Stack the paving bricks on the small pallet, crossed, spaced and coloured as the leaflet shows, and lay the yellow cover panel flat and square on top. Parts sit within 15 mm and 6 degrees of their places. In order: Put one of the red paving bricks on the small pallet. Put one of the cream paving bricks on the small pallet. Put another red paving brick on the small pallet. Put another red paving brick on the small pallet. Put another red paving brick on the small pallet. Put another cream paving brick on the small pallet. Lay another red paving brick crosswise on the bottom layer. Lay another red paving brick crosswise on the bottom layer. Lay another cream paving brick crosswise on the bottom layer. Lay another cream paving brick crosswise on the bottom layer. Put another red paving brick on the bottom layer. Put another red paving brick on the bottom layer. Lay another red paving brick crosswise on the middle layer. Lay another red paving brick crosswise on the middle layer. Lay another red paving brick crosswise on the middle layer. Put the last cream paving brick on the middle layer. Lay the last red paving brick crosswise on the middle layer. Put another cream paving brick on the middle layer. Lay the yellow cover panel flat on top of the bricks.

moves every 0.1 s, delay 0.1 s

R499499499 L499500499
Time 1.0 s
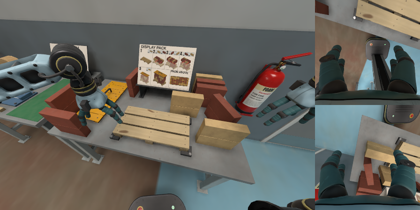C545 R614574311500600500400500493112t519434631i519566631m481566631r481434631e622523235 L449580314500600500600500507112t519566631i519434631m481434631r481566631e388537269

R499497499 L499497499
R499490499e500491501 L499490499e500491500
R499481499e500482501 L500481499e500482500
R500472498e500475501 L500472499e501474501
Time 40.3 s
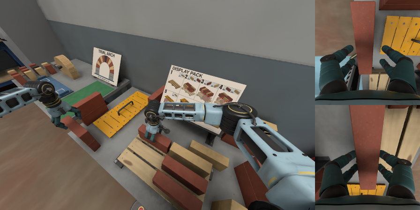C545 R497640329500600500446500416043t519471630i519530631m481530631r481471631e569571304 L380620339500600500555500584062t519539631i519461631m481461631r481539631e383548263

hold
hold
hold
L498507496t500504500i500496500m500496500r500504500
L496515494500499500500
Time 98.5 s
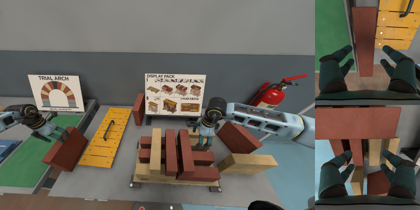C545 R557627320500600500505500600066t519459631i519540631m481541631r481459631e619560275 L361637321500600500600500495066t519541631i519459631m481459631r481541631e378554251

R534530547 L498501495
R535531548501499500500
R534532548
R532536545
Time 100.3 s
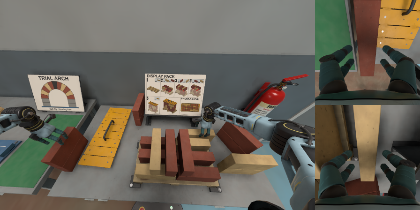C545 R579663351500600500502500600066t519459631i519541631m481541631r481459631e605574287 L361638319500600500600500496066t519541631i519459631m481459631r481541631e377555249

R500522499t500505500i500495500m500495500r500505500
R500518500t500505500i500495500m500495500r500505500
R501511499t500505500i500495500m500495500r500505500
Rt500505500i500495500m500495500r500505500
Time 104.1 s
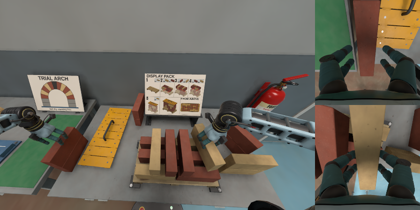C545 R563624310500600501599500516043t519471630i519530631m481530631r481470631e624558264 L360638319500600500600500496066t519541631i519459631m481459631r481541631e376555249

R485507489500512500500
R489509493500508500500
R494510495500505500500
R497508497
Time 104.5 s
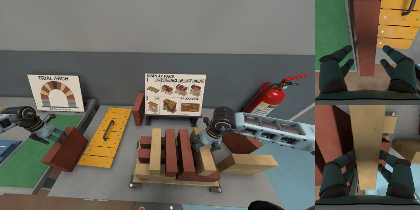C545 R557629306500600500600500498043t519471630i519530631m481530631r481470631e622560268 L360638319500600500600500496066t519541631i519459631m481459631r481541631e377555249

R499503498
R499498498
hold
hold
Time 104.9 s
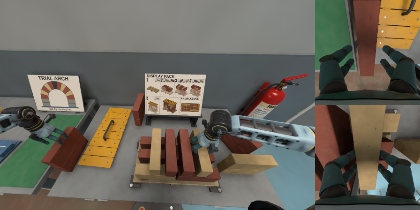C545 R557631306500600500600500496043t519471630i519530631m481530631r481470631e622560269 L360638319500600500600500496066t519541631i519459631m481459631r481541631e377555249

hold
hold
hold
hold
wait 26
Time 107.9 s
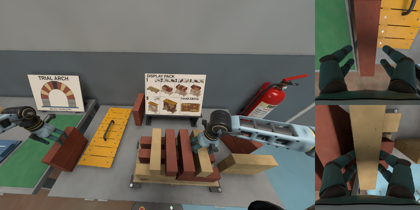C545 R557631306500600500600500496043t519471630i519530631m481530631r481470631e622560269 L361638319500600500600500496066t519541631i519459631m481459631r481541631e377555249

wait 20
Rt500529489i500456478m500456478r500543478 L501500499t500498500i500501500m500501500r500498500
R501501499t500515496i500477493m500477493r500523493 L500508499t500494500i500505500m500505500r500494500
Rt500499500i500501500m500501500r500499500 L500517499
R502500499t500498500i500502500m500502500r500498500 L500521499t500495500i500505500m500505500r500495500
R502497499t500496500i500504500m500504500r500496500 L501518499t500495500i500505500m500505500r500495500
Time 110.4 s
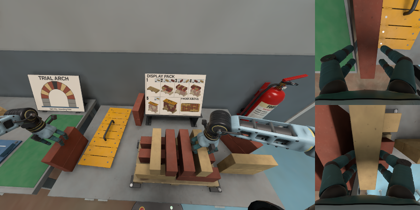C545 R557631306500600500600500496046t519469630i519531631m481531631r481468631e622561269 L360641319500600500600500496057t519536631i519463631m481463631r481536631e377555251

R502487499t500495500i500506500m500506500r500495500 L501511499500499501500t500495500i500505500m500505500r500495500
R503477500t500494501r500495500 Lt500495500i500505500m500505500r500495500
R510472502t500497501i500503500r500497500 Lt500500501i500505500m500505500r500495500
R520474506 Lt500501500i500505500m500505500r500495500
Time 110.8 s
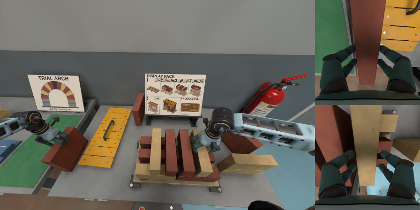C545 R558625306500600500600500496058t519462631i519537631m481537631r481463631e623559268 L360645319500600500600500497048t519531631i519468631m481467631r481531631e378557252

R535482513 Lt500488497i500517496m500518496r500483496
R548490519 Lt500475492i500534488m500534488r500466488
R558497522500499500500 Lt500467487i500545477m500546477r500453476
R563502523500498500500 L502497498
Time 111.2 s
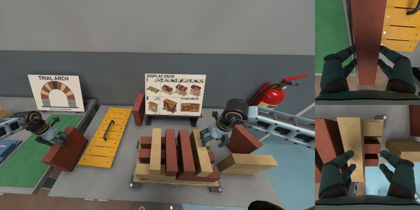C545 R572621312499600500600500497058t519463631i519537631m481537631r481463631e626556259 L360645319500600500600500497043t519529630i519470631m481470631r481529631e378557252

R564506523500494500500 L506490498i500545477m500545477r500455477
R564509524501491499500 L513481497
R565512523501488499500 L530475496
R567514522501487499500 L547470496
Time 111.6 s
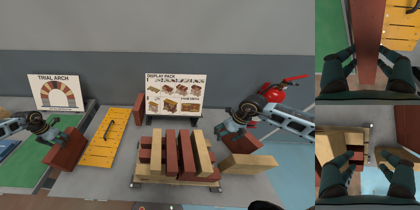C545 R594623320499600499600501505058t519463631i519537631m481537631r481463631e629555253 L365643318500600499600500497043t519529630i519470631m481470631r481529631e378556249

R568516522501487500500 L563472494
R567517523501486500500 L570468494
R565517524501486499500 L573472494
R563517524501486499500 L572476494e500495506
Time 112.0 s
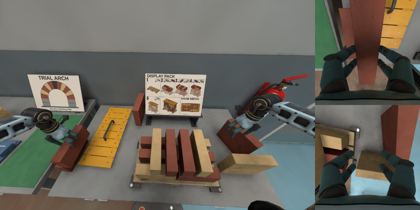C545 R615629329499600499598501521058t519463631i519537631m481537631r481463631e628556255 L385636317499600500600501497043t519529630i519470631m481470631r481529631e376554245

R560517522501487499500 L573481493e503495513
R555518519501489499500 L573481493e505494519
R543519515501491499500 L574482492e507494523
R530519510501494499500 L574482492e510493529
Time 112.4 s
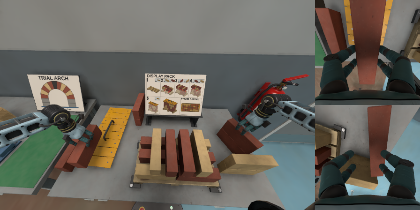C545 R632634336499600499594502533058t519463631i519537631m481537631r481463631e626558261 L406633315499600500600501497043t519529630i519470631m481470631r481529631e377553247

R517514505501496499500e494503513 L573483492e512494535
L572483492e516492537
Re498499504 L572483492e521493542
R500500498501500499500 L573483492e525491544
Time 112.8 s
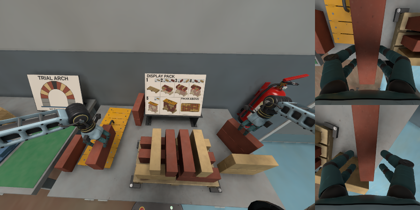C545 R637638338499600499593501537058t519463631i519537631m481537631r481463631e623560266 L433629312499600500600501497043t519529630i519470631m481470631r481529631e382551261

R500500498 L573484492e530491546
L573485492
L573486492
L571488491
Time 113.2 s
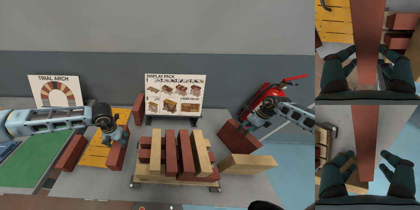C545 R637639338500600500593500537058t519463631i519537631m481537631r481463631e623560266 L457627310499600500600501497043t519529630i519470631m481470631r481529631e393549277

L565491492
L556494493
L541500494
L527505496
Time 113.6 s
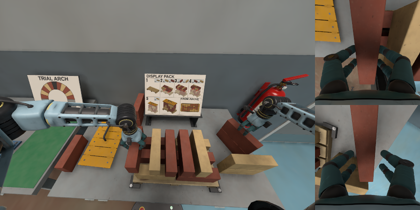C545 R637639338500600500593500537058t519463631i519537631m481537631r481463631e623560266 L475627308499600499600501497043t519529630i519470631m481470631r481529631e404550286

L514509497
L506508498e507505504
L501503499e505503502
Le502501501
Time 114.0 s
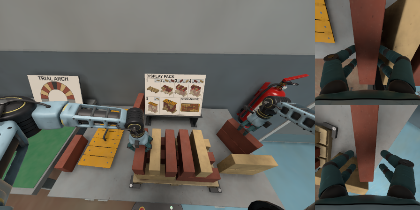C545 R637639338500600500593500537058t519463631i519537631m481537631r481463631e623560266 L481631308499600500600501497043t519529630i519470631m481470631r481529631e410552290

Le501499500
hold
hold
hold
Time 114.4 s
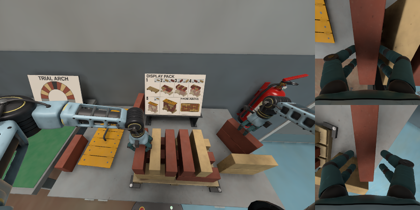C545 R637638338500600500593500537058t519463631i519537631m481537631r481463631e623560266 L481631308499600500600501497043t519529630i519470631m481470631r481529631e410552291

hold
hold
R498498498
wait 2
R499498499
R499498499
hold
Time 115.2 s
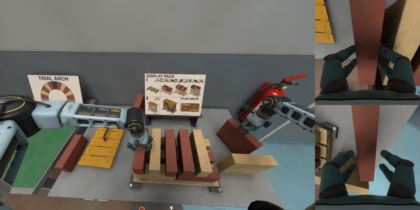C545 R637638338500600500593500537058t519463631i519537631m481537631r481463631e623560266 L480631308499600500600501497043t519529630i519470631m481470631r481529631e410552291

hold
R499510498t500505500i500495500m500495500r500505500 L500502499t500484496i500525492m500526492r500475492
R498520498 L500501499t500499500i500499500m500499500r500499500
R498523498t500505500i500495500m500495500r500505500 Lt500502500i500498500m500498500r500502500
R498516499t500505500i500495500m500495500r500505500 L499498499t500504500i500497500m500497500r500504500
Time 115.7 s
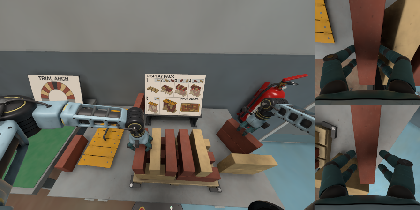C545 R636643338499600500593501537050t519467631i519533631m481533631r481466631e622562268 L481631309499600500600501497047t519530630i519467631m481467631r481530631e410552291

R499508499t499500500i500495500m500495500r500501500 L499488499t500507500i500496500m500496500r500507500
Ri500499500m500495500r500499500 L497478499i500495500m500495500r500507500
Rt500507498i500491498m500491498r500510498 L491472499t500504501i500497500m500497500r500504500
Rt500521495i500473492m500474492r500530492 L481474500t500501501
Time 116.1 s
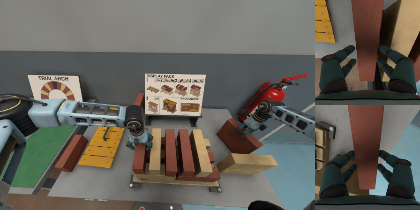C545 R636645338500600500593500537047t518467631i519530631m481530631r481467631e622562268 L480625309500600500600500497058t519537630i519463631m481463631r481537631e408550290

Rt500532489i500458481m500459481r500545481 L465481502
R499497499t500533487i500455477m500455477r500547477 L451489504e463493473
R498487499 L440497505e459495466
R495475500500501500500 L436502505
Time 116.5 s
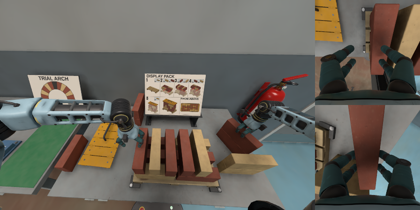C545 R636645338500600500593500537043t518470630i519529631m481529631r481470631e622562268 L466621310500600500600500497058t519537631i519463631m481463631r481537631e397547281

R485459501501503500500i500455476m500455476 L433508504
R471446503501506500500 L431512502
R457443501501509500500 L430517501
R448438501501511500500 L431520502
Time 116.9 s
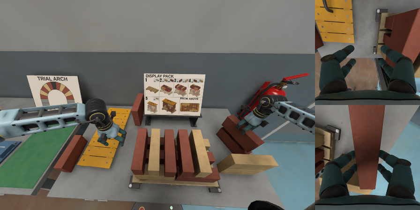C545 R628633338500600500595500532043t518470630i519529631m481529631r481470631e623558263 L443624311500600500600500497058t519537631i519463631m481463631r481537631e383549266

R445442499500512500500 L433522504
R444448496500513500500 L435522505
R443458489500514501500 L436523504
R441465482501516501500 L435523504
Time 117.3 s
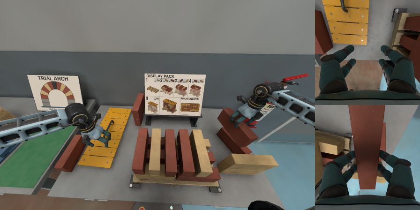C545 R610618337500600500598500517043t518470630i519529631m481529631r481470631e624556262 L422632313500600499600500497058t519537631i519463631m481463631r481537631e378553254

R441476474501517501500 L435523503
R441487467500516500500 L435523503e496504489
R445499460500512501500 L435524504e498502493
R451506456500507501500 L435523505
